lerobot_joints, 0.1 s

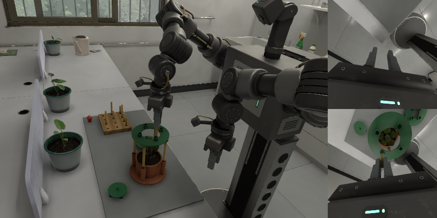R joints 122 -3 -113 87 -67 34 39, 515 -1 301, 0 0 -100, -64 -77 0, 9. L joints 123 30 -114 135 -65 15 133, 389 200 247, 0 0 -100, -87 -50 0, 30. Torso joints 704. Base. Camera 814 666 773, -38 -78 -49, -92 39 8
{"right_j1.pos": 122.4, "right_j2.pos": -2.6, "right_j3.pos": -113.1, "right_j4.pos": 86.5, "right_j5.pos": -67.0, "right_j6.pos": 33.7, "right_j7.pos": 39.4, "right_grip.pos": 8, "left_j1.pos": 122.9, "left_j2.pos": 29.7, "left_j3.pos": -113.8, "left_j4.pos": 135.5, "left_j5.pos": -65.4, "left_j6.pos": 15.4, "left_j7.pos": 133.2, "left_grip.pos": 27, "t1.pos": 703.7, "forward.pos": 0.0, "left.pos": 0.0, "turn_left.pos": 0.0}

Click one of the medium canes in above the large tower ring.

{"right_j1.pos": 122.8, "right_j2.pos": -2.4, "right_j3.pos": -112.8, "right_j4.pos": 86.9, "right_j5.pos": -67.3, "right_j6.pos": 34.0, "right_j7.pos": 39.4, "right_grip.pos": 0, "left_j1.pos": 123.1, "left_j2.pos": 29.7, "left_j3.pos": -113.7, "left_j4.pos": 135.7, "left_j5.pos": -65.4, "left_j6.pos": 15.6, "left_j7.pos": 133.4, "left_grip.pos": 27, "t1.pos": 703.1, "forward.pos": 0.1, "left.pos": 0.0, "turn_left.pos": 0.0}
